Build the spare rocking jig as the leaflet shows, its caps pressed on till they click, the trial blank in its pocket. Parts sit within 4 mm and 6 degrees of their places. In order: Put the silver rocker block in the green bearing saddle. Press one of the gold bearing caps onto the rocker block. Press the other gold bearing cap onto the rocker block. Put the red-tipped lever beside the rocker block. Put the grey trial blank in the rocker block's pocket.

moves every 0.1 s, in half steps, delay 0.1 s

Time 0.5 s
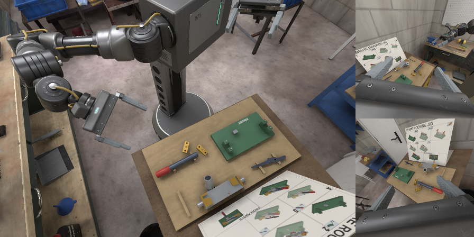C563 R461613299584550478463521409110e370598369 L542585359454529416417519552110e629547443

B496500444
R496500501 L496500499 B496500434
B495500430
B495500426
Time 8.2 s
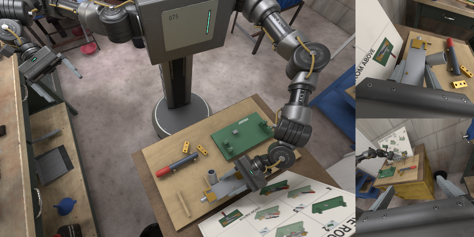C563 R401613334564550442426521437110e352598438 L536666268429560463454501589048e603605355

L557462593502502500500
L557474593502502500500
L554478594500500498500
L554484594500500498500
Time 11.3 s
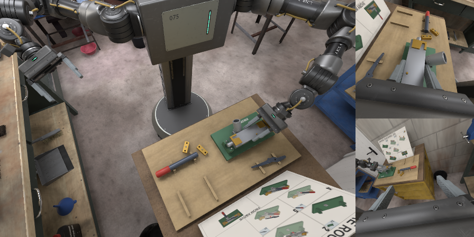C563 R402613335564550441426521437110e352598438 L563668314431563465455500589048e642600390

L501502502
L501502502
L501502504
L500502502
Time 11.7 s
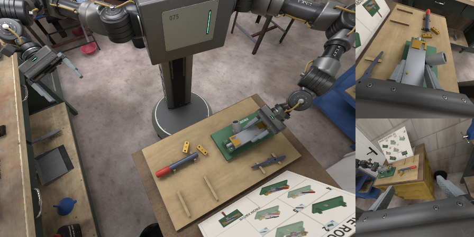C563 R402613335564550441426521437110e352598438 L563670315431563465454500589048e642602390

L501502502
L501500502
L501502502
L501502502
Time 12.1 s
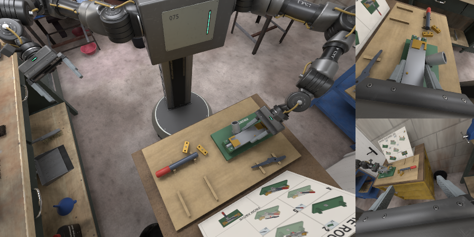C563 R402613335564550441426521437110e352598438 L563672315431563465454500589048e642603390

L501504502
L501492502500500502500
hold
hold
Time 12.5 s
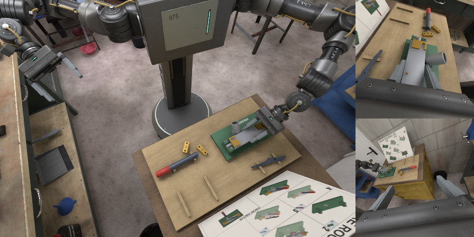C563 R401613335564550441426521437110e352598438 L563672315431563465454500589048e642603390

hold
hold
hold
L498500500500500498510
L498500501500500498509
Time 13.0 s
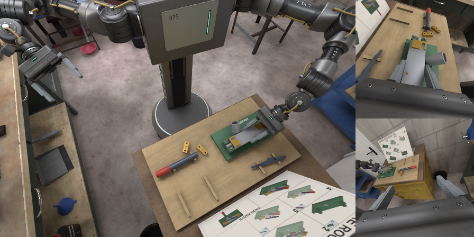C563 R402613335564550441426521437110e352598438 L563672315431563465454500589048e642603390

hold
hold
hold
hold
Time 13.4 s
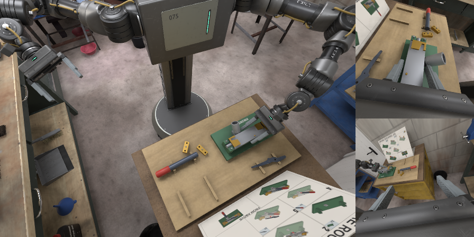C563 R401613335564550441426521437110e352598438 L563672315431563465454500589057e642603389

hold
L500500500
hold
hold
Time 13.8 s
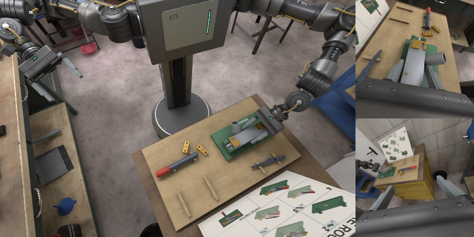C563 R401613335564550441426521437110e352598438 L563672315431563465454500589057e642603389

hold
hold
L502500500
L502502500
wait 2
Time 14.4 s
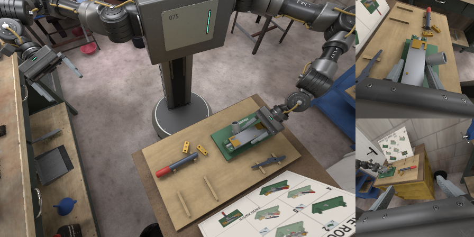C563 R401613335564550441426521437110e352598438 L563672315431563465454500589057e642603389

hold
L507482504
L513464507
L512444509500498500500
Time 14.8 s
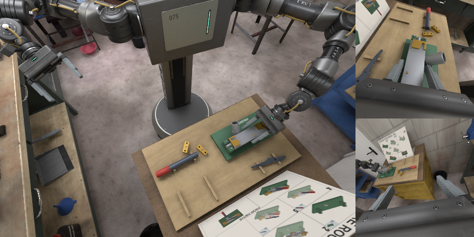C563 R401613335564550441426521437110e352598438 L564669315431563465454500589057e643601391

L502436509500494500500
L470434503500484502500
L437438496500476502500
L411450492498468501500e473472460
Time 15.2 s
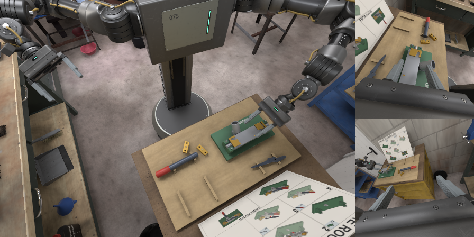C563 R402613335564550441426521437110e352598438 L559656316435563458446500584057e643596392

L401464491498464501483
L397480492500462502500
L397488492500462502500
L398496495498462501500
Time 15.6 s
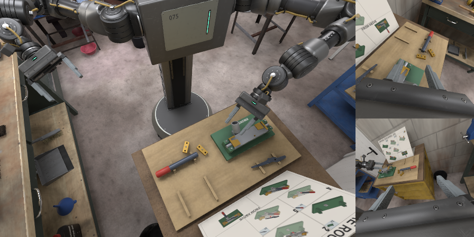C563 R401613335564550441425521437110e352598438 L539651314447562442426499567041e632591377

L398498495498462500500
L398504495498462500500e339444393
L399510493498462500500e310434404
L403524494498462500500e283444420
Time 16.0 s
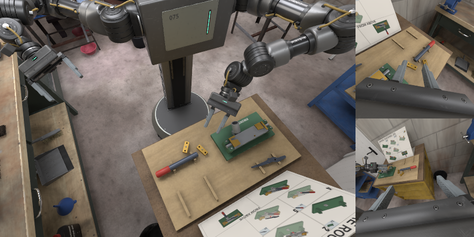C563 R402613335564550441425521437110e352598438 L518652313464561430411500546040e602582356

L409538493498464500500e278472441
L430558492498472500500e318514462
L451572492498478500500e368544477
L474566487e427550486
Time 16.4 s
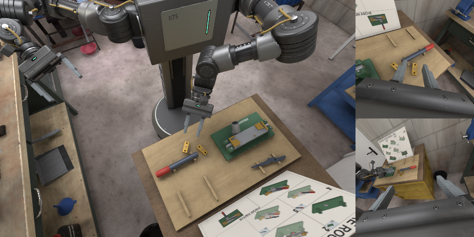C563 R401613335564550441426521437110e352598438 L502662311478560423404500527040e566583347

L489550487500494500500
L499526489
hold
hold
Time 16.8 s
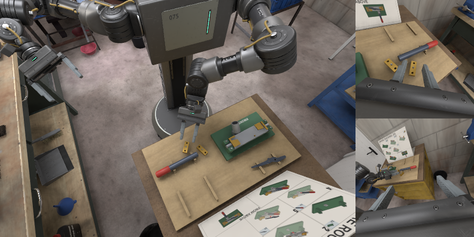C563 R402613335564550441426521437110e352598438 L501669309480560422403500525040e563588346

L501500502
hold
hold
L498516493
L495534486e511540497
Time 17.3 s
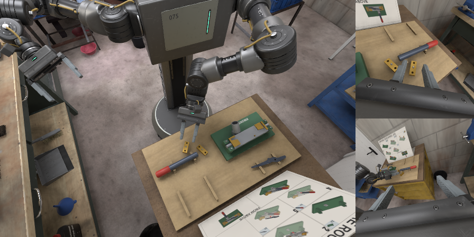C563 R401613335564550441426521437110e352598438 L501669309480560422403500525040e563589346

L494546482e520562495
L495544480e519556499
L496536484
L497524489
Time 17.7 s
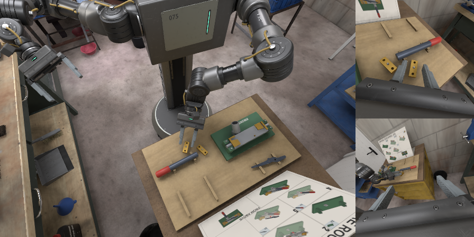C563 R401613335564550441426521437110e352598438 L500678306480560423403500525040e566600345

L499512496
hold
hold
L500500500
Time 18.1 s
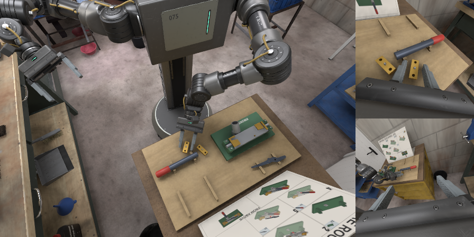C563 R401613335564550441426521437110e352598438 L499680305480560423403500525040e566601345

L500500500500500500460
hold
hold
hold
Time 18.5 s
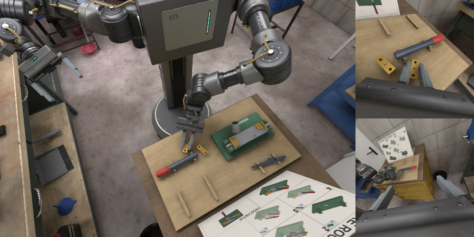C563 R401613335564550441426521437110e352598438 L499680305480560422403500525019e566601345

hold
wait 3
L500482500
L500460500
L502432500
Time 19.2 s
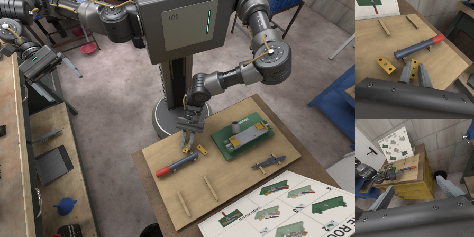C563 R401613335564550441426521437110e352598438 L499678305480560423403500525019e566599345

L506414501500498500500
L519404505500494500500e500426506
L537406507500490500500e505416512
L565420512500484500500e506404518
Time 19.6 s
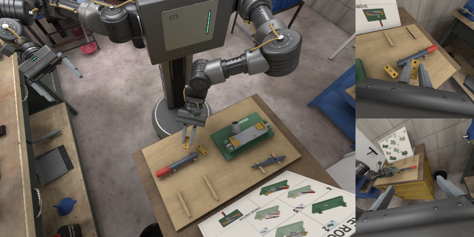C563 R401613335564550441426521437110e352598438 L502661305482560422403500523019e568585347

L586440518500480500500e497390528
L602464520500476498500e492396531
L612482522500474498500e485408533
L616494523500472498500e494438525
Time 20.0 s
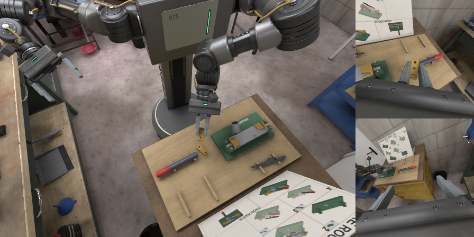C563 R401613335564550441426521437110e352598438 L519651309492560420400500509019e567565352

L616500523500472500500e494450523
L616500523500472500500e495456521
L617500526500472500500e502466517
L617500526500470498500
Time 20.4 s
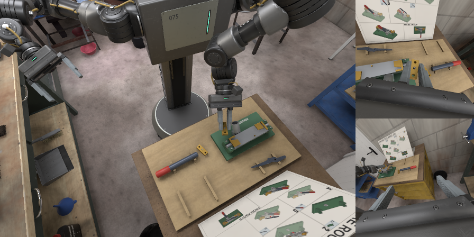C563 R401613335564550441426521437110e352598438 L542650314507560420400500491019e568556356

L617502526500470498500
L613502525500472500500e522486510
L615502525500472500500e519478515
L613504527500472500500e528486511
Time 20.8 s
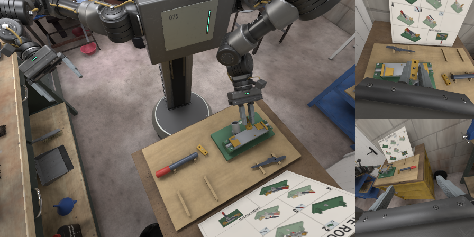C563 R401613335564550441426521437110e352598438 L564650319522560423404499472019e572553359

L609512526500474500500e540504504
L592534521500478500500
L568556515500484498500
L535558509e506568467
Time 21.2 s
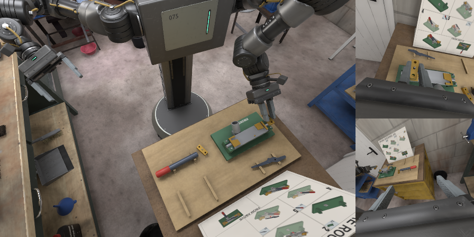C563 R402613335564550441426521437110e352598438 L584655324534560428410499457019e579559357

L510546502e509560473
L500526502500498500500e506536485
Le500514494
hold
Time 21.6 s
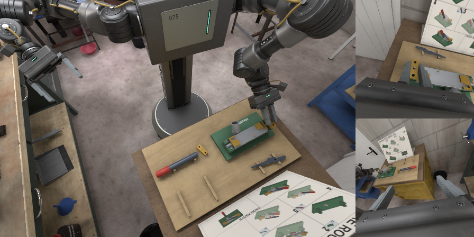C563 R401613335564550441426521437110e352598438 L587663325536560429411500454019e580567353

L500498500
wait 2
L500500500
L500504500
L500508500500502500500
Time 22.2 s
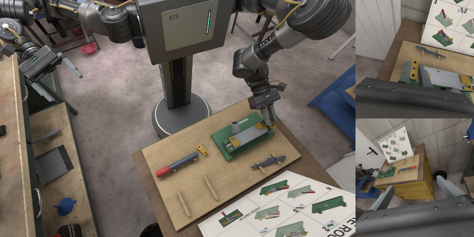C563 R401613335564550441426521437110e352598438 L587663325537560429411500454019e580567353

L500510500
L500512500
L500512500e503518495
L500512500e503520495
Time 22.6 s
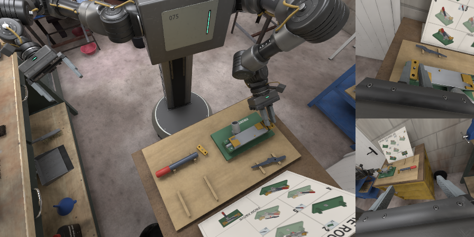C563 R401613335564550441426521437110e352598438 L587666325536560429411500455019e580570352

L502512499e505518495
L500510500e503516495
L500512500
L500518500
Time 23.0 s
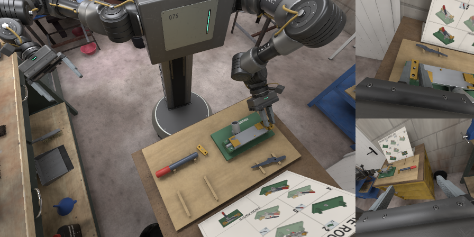C563 R401613335564550441426521437110e352598438 L587667325536559428411500455019e580573351

L500520500
L502502499502500500500
hold
hold
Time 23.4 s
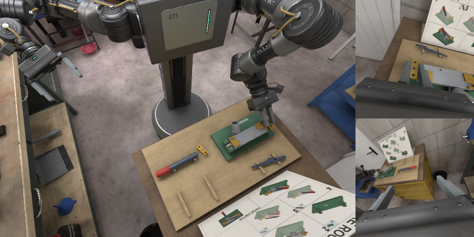C563 R401613335564550441426521437110e352598438 L587667325536559428411499455019e580573351

hold
hold
hold
L500500500502500499500
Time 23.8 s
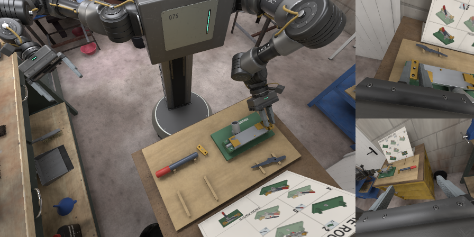C563 R401613335564550441426521437110e352598438 L587667325536559428411499455019e581573351

L500498500
L500496500
L500494500e498488501
L500492500e493488502
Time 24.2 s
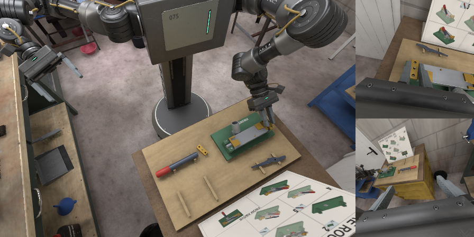C563 R402613335564550441426521437110e352598438 L587667325536560429411500455019e581572352

L500498500e502502499
Le500506498
hold
hold
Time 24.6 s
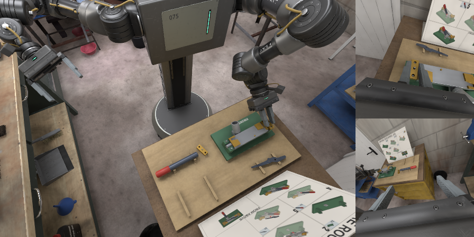C563 R402613335564550441426521437110e352598438 L587667325536560429411500455019e582572352

hold
hold
L500500500500500500510
L500500500500500500509
hold
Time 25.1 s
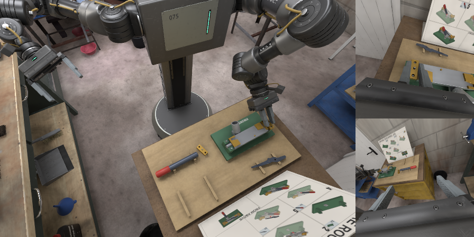C563 R401613335564550441426521437110e352598438 L587667325536560429411500455029e582572352

L502500500
hold
hold
hold
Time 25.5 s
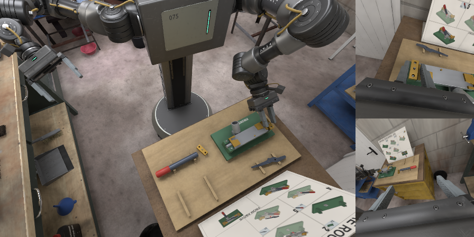C563 R401613335564550441426521437110e352598438 L587667325536560429411500455028e582572352

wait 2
R513506483500500500460 L496484507e477482502
R528512464500500502460 L492468515e464466505
R543522443499500504460 L490454516500504500500e467448514
R552526433499500504460 L490452514500510500500e490444522
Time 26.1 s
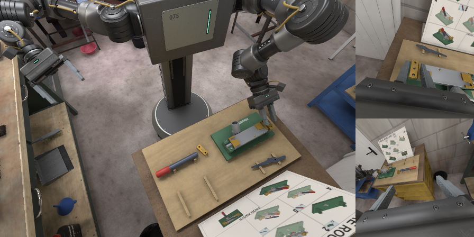C563 R405614330564550441425520437094e349598430 L586662327536560428411500455028e577566353

R556526436499498504460 L495462503500520500500
R551520447499498504460 L500478492500528500500
R547516454499500504472 L505488487500530500500
R546516456 L505490487500532500500
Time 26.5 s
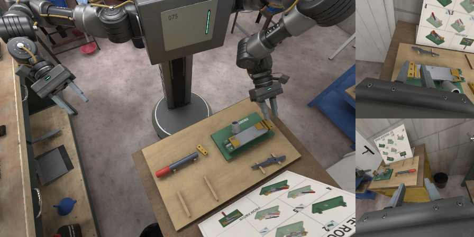C563 R415620318563551442426518435036e345597413 L585656327525560424405501469028e598561362

R541518459499500504500 L502488486498532501500
R541520461 L502486486498532501500
R540518463497500503500 L503484486498530501500e667630640
R545520460 L505484487498534500500e628630638
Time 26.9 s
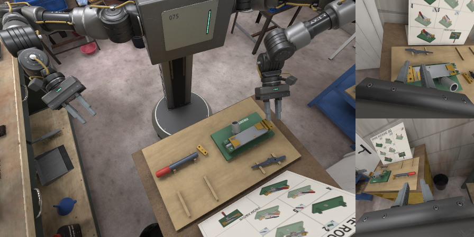C563 R424623310562552442426516435030e343596398 L585654324509560421401500489028e637580386

R555524454499500504500 L506484485496540499500e595606638
R567530449499500504500 L507482481496546501540e570576623
R580534446499498506500 L506480477495552503540e547550601
R590538449499498506500 L506480477497556503540e529530573
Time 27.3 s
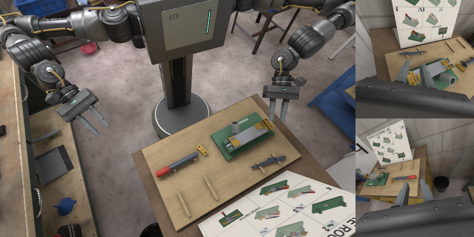C563 R436628300561553442425514435030e346597376 L586650321487559421401501517036e651596409

R596538454499498506500 L505480479498556501527
R599538461499500506500 L504482483498552501500
R602538472499500506500e567516368 L505486489498542501500
R607540484499500506500 L504488493498528501500
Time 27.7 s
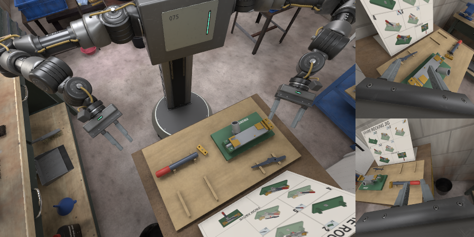C563 R456637291560555442426510434030e358602348 L587647317459558430414501551070e653597415

R608538497498498508500 L503494497498514501500
R609538509499498506500
R606536521499498506500
R605534533499498506500
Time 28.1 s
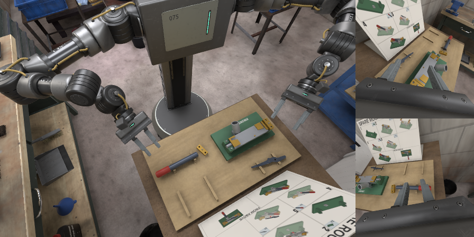C563 R478644291558557442426507433030e378605325 L588646316452557433419501559070e653598416

R603532541499498506500
R602534545
R602538538499500504500e671464428
R600546530499500506500e673460443
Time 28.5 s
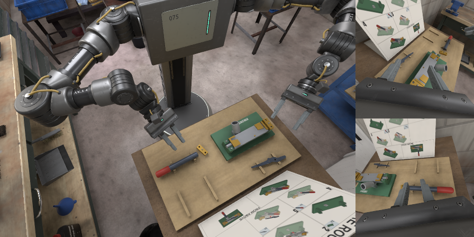C563 R499651300557558443427504432030e409602308 L588646316452557433419501559070e653597416

R592556511498500508500e638498467
R579564497499498506500e584550486 L500500500e500502500
R550562492
R520552493
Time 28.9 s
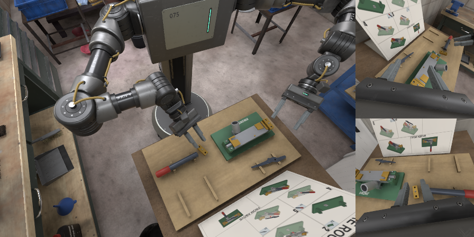C563 R517663302555560442428500431030e429608304 L588646316452557433419501559070e653598416

R503526497500500500500
hold
hold
hold
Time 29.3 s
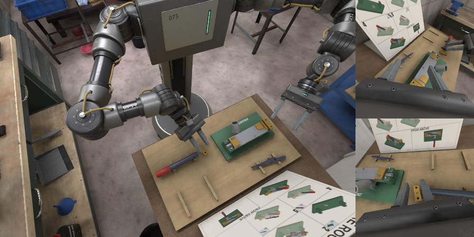C563 R518668301555560442428500431030e428613305 L588646316452557433419501559070e653597416

hold
hold
R500500500
L498500500
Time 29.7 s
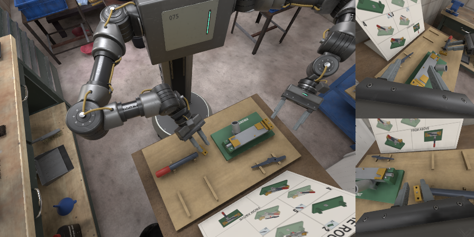C563 R518668301555560442428500431030e428613305 L588646316452557433419501559070e653597416

hold
hold
hold
hold
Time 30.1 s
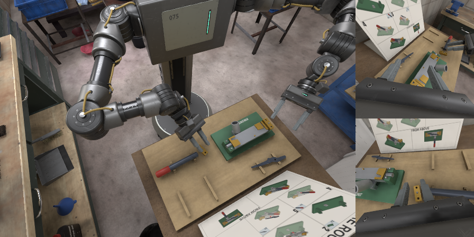C563 R518668301555560442428500431030e428613305 L587646316452557433419501559070e653597415

R501518502
R501536504
R499550504502498499500
R500548502
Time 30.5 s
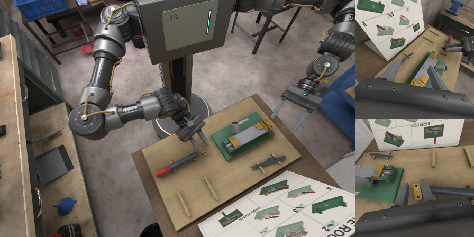C563 R519674302555561443428500431030e424621307 L588646316452557433419501559070e653597415

R498540500
R500526502498500500500
R500512502
R501504502
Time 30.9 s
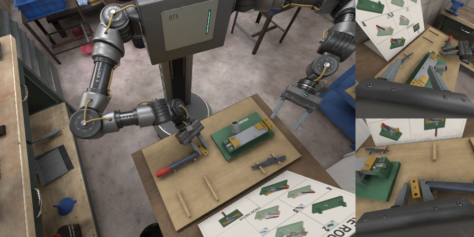C563 R518680302555560443428500431030e419630310 L587646316452557433419501559070e653597415

hold
hold
hold
R500500500500500500471
hold
